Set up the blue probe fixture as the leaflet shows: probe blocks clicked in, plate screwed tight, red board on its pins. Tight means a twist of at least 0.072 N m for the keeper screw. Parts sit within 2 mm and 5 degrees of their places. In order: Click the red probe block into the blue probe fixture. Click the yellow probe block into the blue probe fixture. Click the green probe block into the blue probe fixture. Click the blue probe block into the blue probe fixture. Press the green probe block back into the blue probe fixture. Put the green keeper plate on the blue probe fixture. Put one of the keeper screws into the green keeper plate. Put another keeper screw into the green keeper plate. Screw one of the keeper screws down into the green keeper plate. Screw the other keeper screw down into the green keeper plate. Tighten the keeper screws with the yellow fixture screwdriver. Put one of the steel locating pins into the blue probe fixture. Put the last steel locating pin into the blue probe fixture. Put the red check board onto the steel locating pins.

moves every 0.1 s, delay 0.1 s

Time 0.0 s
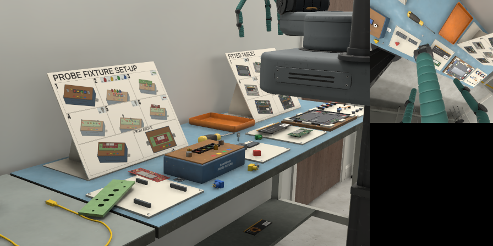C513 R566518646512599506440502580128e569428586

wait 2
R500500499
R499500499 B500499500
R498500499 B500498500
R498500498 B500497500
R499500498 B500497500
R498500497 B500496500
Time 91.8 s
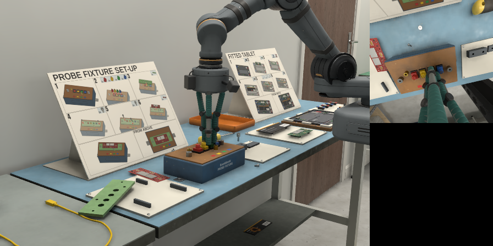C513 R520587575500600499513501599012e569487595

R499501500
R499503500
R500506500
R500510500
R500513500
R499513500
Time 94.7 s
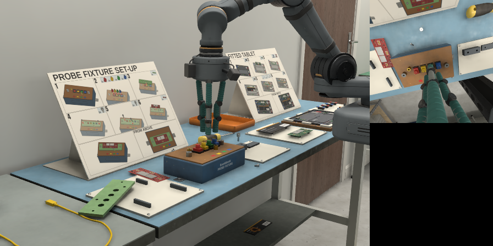C513 R520577575499600499513501599028e572485596

R500500500
hold
hold
hold
hold
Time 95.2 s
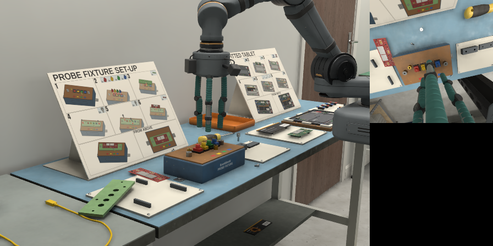C513 R520576575499600499513501599050e573484596

B500503500
B500511500
B500523500
B500536500
B500547500
B500555500
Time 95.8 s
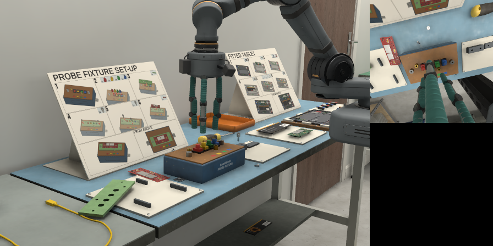C513 R515576568499600499513501599050e567484589

R499501499 B500560500
B500563500
B500565500
B500563500
B500559500
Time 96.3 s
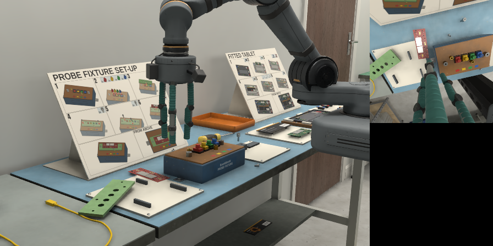C513 R494576542499600499513501599050e547484563

B500553500
B500545500
B500534500
B500522500
B500510500
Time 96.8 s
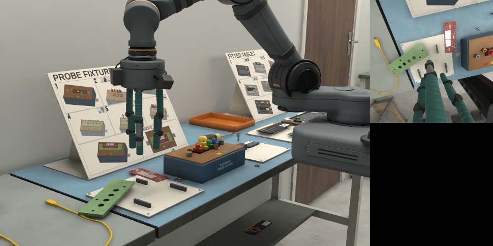C513 R478576520499600500513500599050e531485541

hold
hold
hold
hold
hold
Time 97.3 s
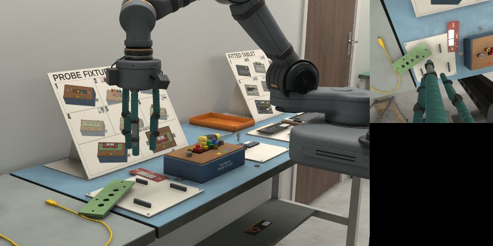C513 R477576519499600499513501599050e530484539

hold
R493503494501494499540
R485508487502488498540
R478520480503484497540
R475530478504481497538
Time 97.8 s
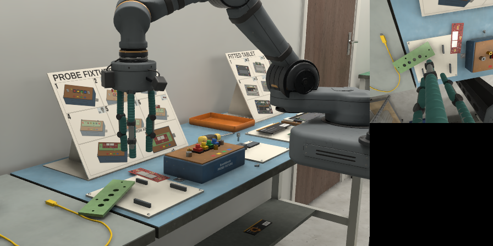C513 R474577516501600501504499600054e526488536

R476535479503482497500
R480533483502485498500
R488521491501491500500
hold
R499499500500500501500
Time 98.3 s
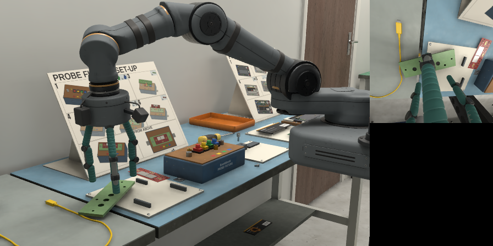C513 R463593507506600507476495597092e512507524

hold
hold
R500511499
R500521499
R499522499
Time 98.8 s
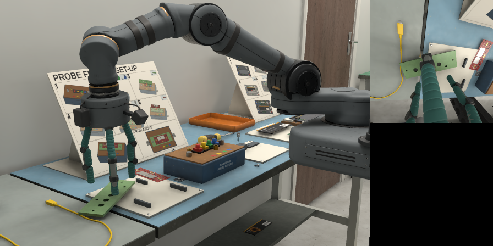C513 R463594507505600507476494597092e512507524

R499516500
R500508501
hold
R499500500
hold
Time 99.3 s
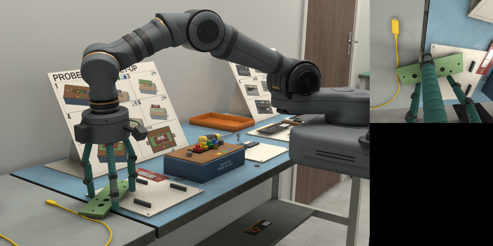C513 R463602507505600507476494597092e511510523

R500500500500500500482
hold
hold
hold
hold
hold
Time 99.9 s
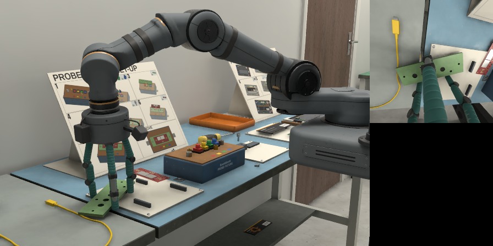C513 R463602506505600507476494597082e511510523

R500498500
R500488500500500500504
R500477500
R501470501500502501500
R503469503500508501500
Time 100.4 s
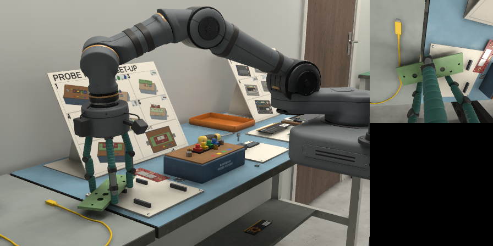C513 R463597507505600507476495597081e512508524

R509469510501522501500
R514472517501536502500
R518479522501543503500
R521486526501544502500
R523493528501544502500
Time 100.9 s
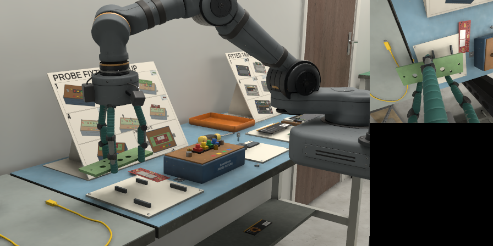C513 R468582513503600505524494597081e519495530

R524498529501544502500
R525500529501544502500
R525500529501544502500
R525499530501544501500
R525499530500545501500
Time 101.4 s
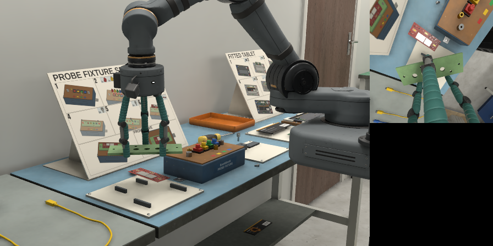C513 R481580529502600504588497547081e531483542

R524500530500545501500
R524500529501544501500
R524500529501544501500
R525500529501544501500
R525499530500544501500
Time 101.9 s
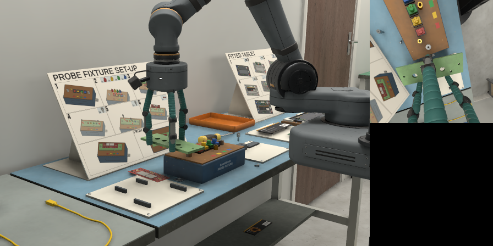C513 R494580545501600502594500466081e542475551

R524499530500544501500
R524500530500544500500
R524500529500544500500
R524500529500544500500
R524501528500542500500
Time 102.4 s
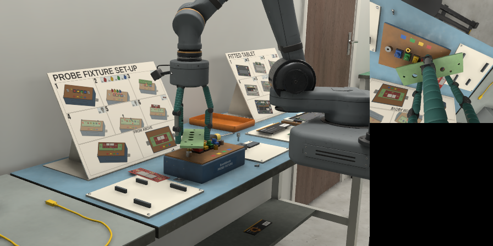C513 R507580561499600500538500407081e554471558

R518505522500532500500
R511510514500521499500
R505508506501510499500
hold
hold
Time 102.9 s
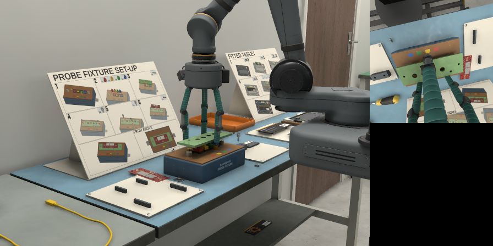C513 R515583571499600500487500401081e558470561

R500499500
hold
hold
R501502500
R501503501
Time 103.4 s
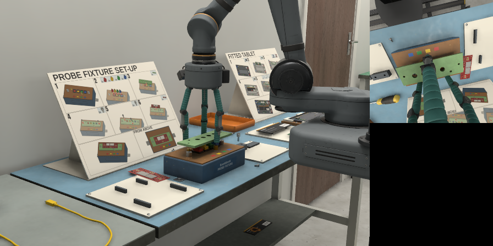C513 R515583571499600500487500401081e558470561

R500504501499500500500
R500504501
R500503500
R500503500
R500504500
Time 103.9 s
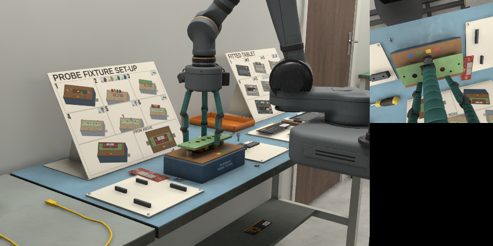C513 R515585572499600500487500401081e557471562

R500504500
R500504500
R500505500
hold
R500501500
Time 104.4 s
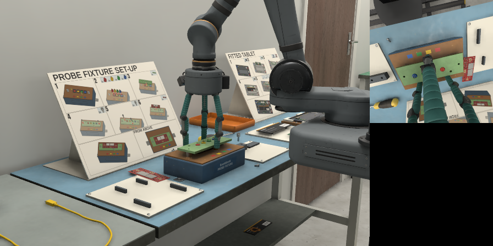C513 R515588571499600500487500401081e555471562

hold
hold
R500501500500500500512
hold
hold
hold
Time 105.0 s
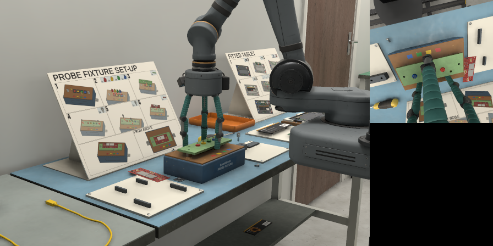C513 R515588571500600500487500401087e555471562

hold
hold
R500495500
R500488500
R500487500
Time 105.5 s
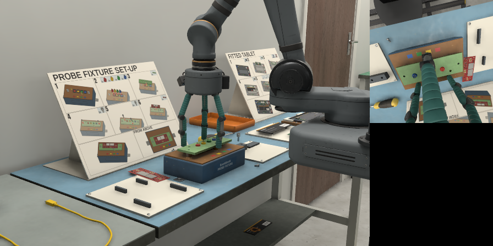C513 R515587571500600500487500401093e555471562

R500493500
hold
hold
hold
R500488500500500500467
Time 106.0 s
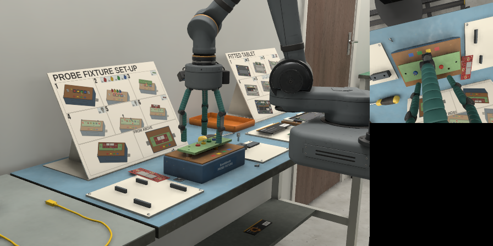C513 R515584571499600500487500401093e558470561

R500478500
R500483500
R500494500
R500500500
hold
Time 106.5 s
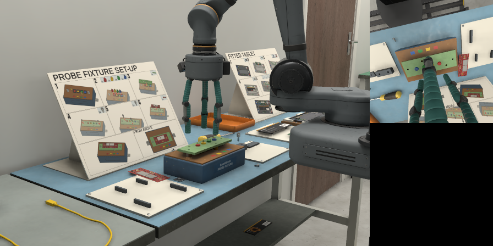C513 R515578572499600500487500401066e562470560

hold
hold
hold
B500497500
B500488500
B500475500
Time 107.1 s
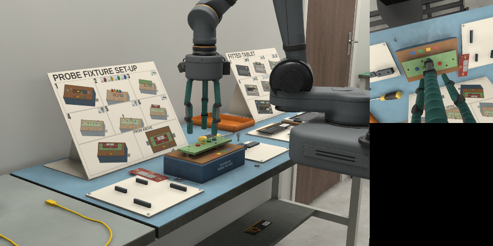C513 R516578572500600500487500401060e563470561

B500462500
B500452500
B500444500
B500439500
B500437500
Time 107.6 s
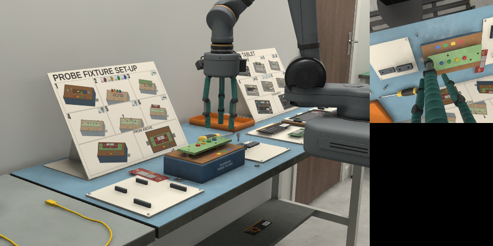C513 R530578591500600500487500401060e575470577

B500438500
B500441500
B500446500
B500455500
B500466500
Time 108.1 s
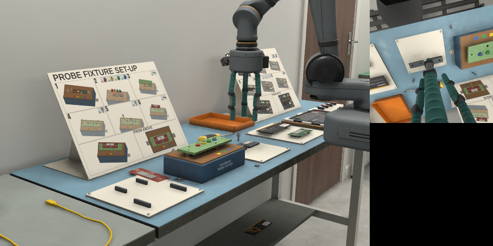C513 R550578617499600500487500401060e595470603

B500478500
B500490501
hold
hold
hold
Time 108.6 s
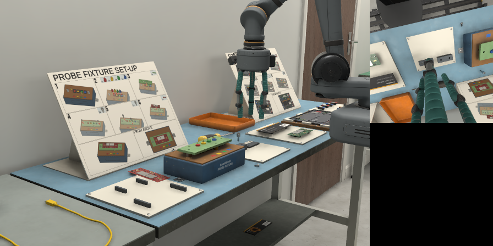C513 R555578623499600500487500401060e602470612

hold
hold
hold
R500500492500481500464
R501500485500463500500
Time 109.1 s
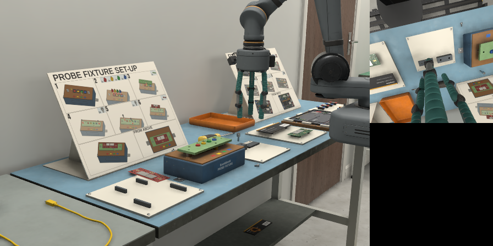C513 R555578622500600500490500400060e601470611

R501500481500456500500
R500500481500455500500
R500501481500455500500
R501501481499456500500
R501500481499456500500
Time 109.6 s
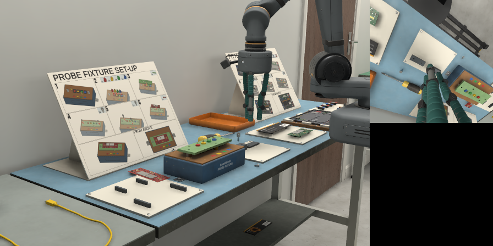C513 R555578612500600501567501426024e603470610

R501500482499456500500
R501500482499456500500
R500500482499456500500
R500500481499456500500
R501501481499456500500
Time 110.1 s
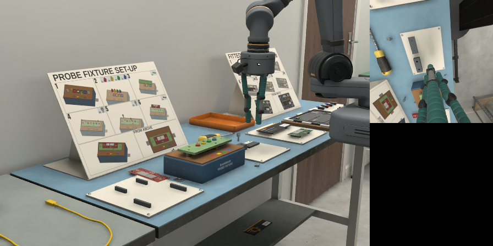C513 R555578602500600500600500500024e603470610

R501501481499456500500
R500500481499455500500
R500500482500455500500
R501500482500456500500
R501501481499456500500
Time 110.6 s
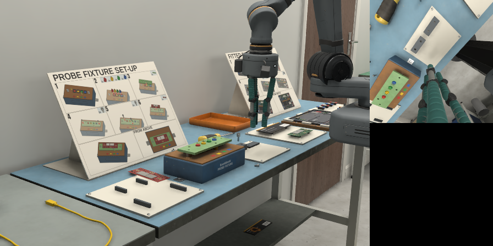C513 R556578592500600501567500574024e601470608

R500501482499456500500
R500502483499456500500
R501503483499456500500
R501505484499455500500
R500507485500455500500
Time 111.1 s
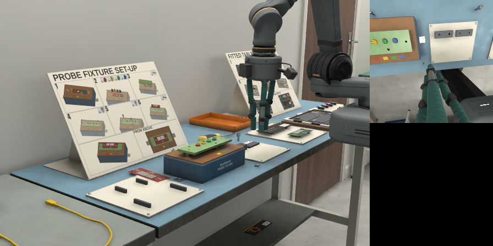C513 R556579583499600500490500599024e599471606

R500509487500456500500
R500512489500456500500
R500517490499456500500
R500523491499458500500
R501528494500472500500
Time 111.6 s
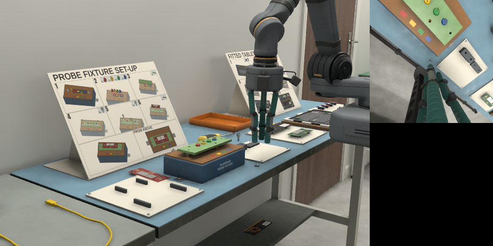C513 R556587576499600500420500559024e593473601

R501529498500487500500
R500519499499495500500
R500506500
hold
hold
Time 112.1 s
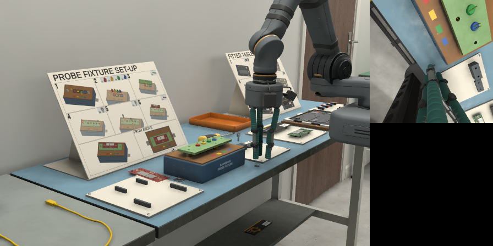C513 R557596575500600499409500542024e586476596

hold
hold
R499500500
hold
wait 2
R500510500501501500500
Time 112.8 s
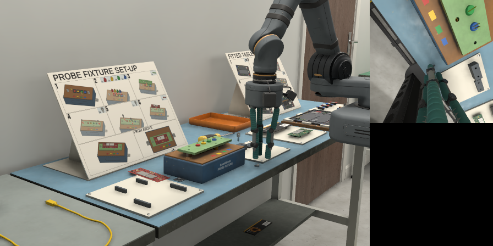C513 R556596575500600499409500542024e586476597

R500519500
R500519500
R500513500
R501506500
R501502500
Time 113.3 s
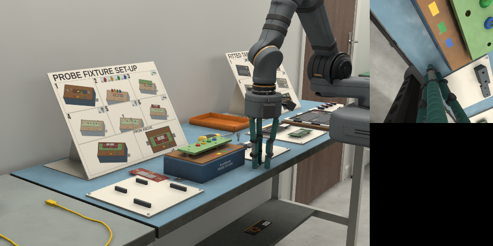C513 R556604575500600500410500543024e582480593

R500501500500501500500
hold
hold
R500501500500500500485
R500501501
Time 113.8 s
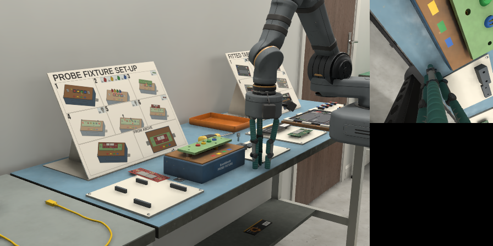C513 R556604575500600500410500544024e582480593

hold
hold
hold
R500497500500501500500
R499482499497503500500
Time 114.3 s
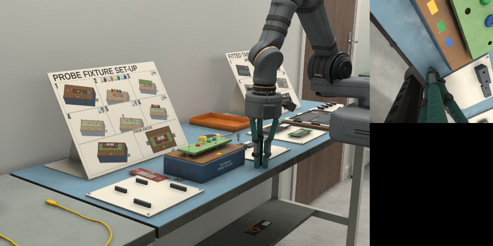C513 R557604575500600500410500544012e581480593

R497466499492507501500
R496463501485513501500
R495468501479519500500
R493472501476522498500
R491473501475522496500
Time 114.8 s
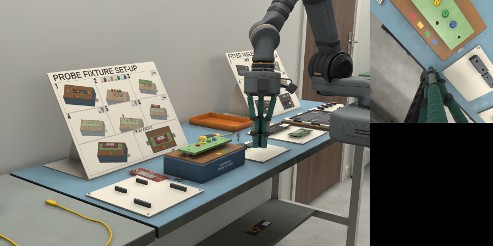C513 R555588575496597477422512562012e592474608

R488475502474521494500
R485479504474520493500
R482484507474520491500
R479488508473519490500
R476491510473517488500
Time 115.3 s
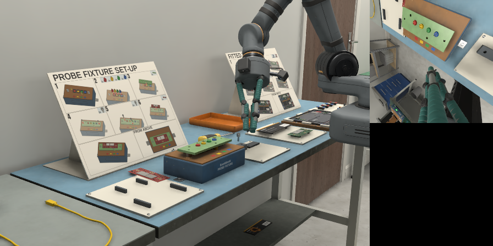C513 R548577577492578438454552572012e594475626

R474495513473516487500
R473497514473515486500
R474499514473513485500
R475503513474511484500
R478509511476508485500
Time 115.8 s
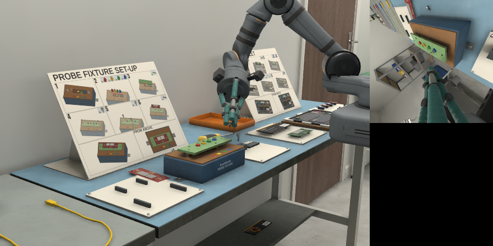C513 R534575584489543411490589544012e575491643

R486516507485505490500
R495520503494503496500
R500513500
hold
R500501500
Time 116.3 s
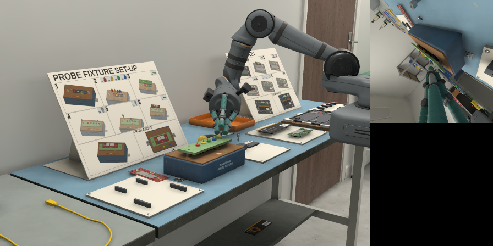C513 R529582586487527405504596527012e563509650

hold
hold
R500502500499499502500
R501503500499499503500
R501504500
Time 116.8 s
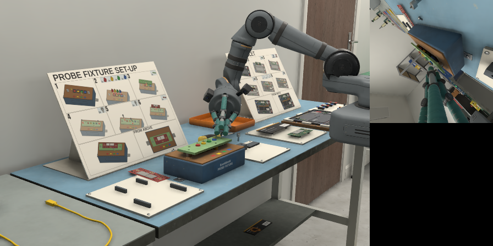C513 R529583586487526404502596526012e563510650

R500503500
R500503500
R500504500
hold
hold
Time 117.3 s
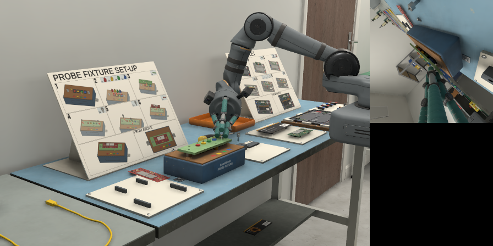C513 R530585586487526404501597526011e562512651

R500501500500500500507
hold
hold
hold
R500499500
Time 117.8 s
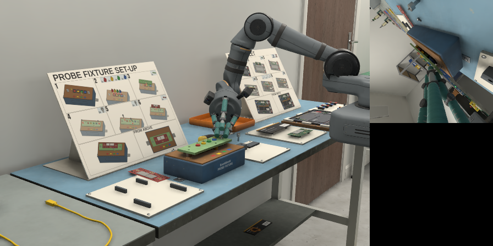C513 R530585586487526404501597526018e562512651

R500489503
R500479506
R501483505
hold
hold
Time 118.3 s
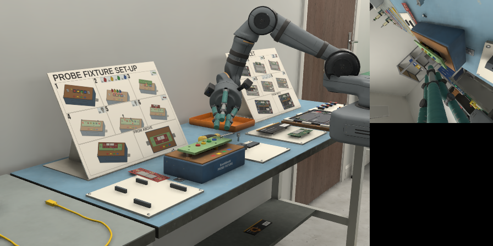C513 R530578588487526404501596526019e565507651

hold
R492495498506502492497
R483492495513505484500
R478495492517507479500
R477500492519510478500
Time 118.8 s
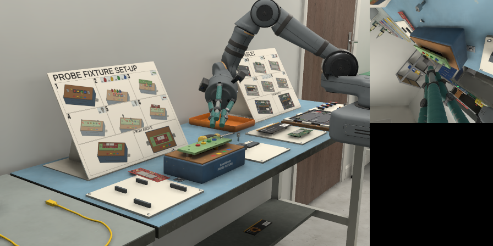C513 R525577587488540409517591537016e567501648

R475503493520512478500
R475503493520513479500
R475502492520515480500
R475502493521517482500
R476504495526521489500
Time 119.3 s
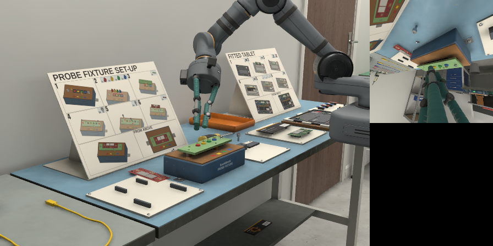C513 R512578583491573432559559556016e567490631

R475504496530524496500
R475503495528526502500
R475505494523526503500
R479509494515524495500
R483513495509522486500
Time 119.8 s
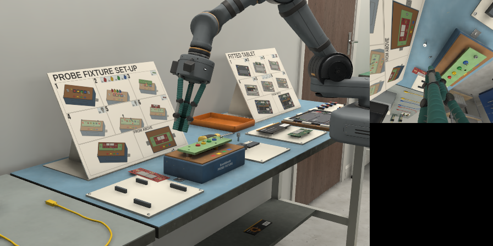C513 R499579580476594477585532542016e569483606

R488521498510520482500
R491526499513518481500
R495530499511513487500
R498533500506507495500
R500524501502503499500
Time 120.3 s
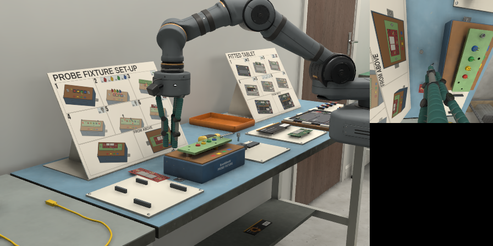C513 R493592578499600499599501516016e551502590

hold
R500501499
hold
R500501501
R499507499501502500500
